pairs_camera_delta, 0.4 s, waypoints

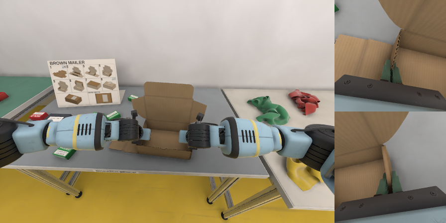R 109 132 564, 5 27 96, 99 8 -8, 11. L -123 124 607, 6 27 96, 99 8 -9, 3. Base. Head 0 42. Camera 520, 0 -75 -67

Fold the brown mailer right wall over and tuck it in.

R: position x=+1 y=+21 z=+19 rotation rx=-1.2 ry=-0.2 rz=-0.6 grip=-2 | L: position x=-1 y=+0 z=+2 rotation rx=+0.1 ry=+0.0 rz=-0.2 grip=-1 | base forward=+0 left=+0 turn_left=+0.0
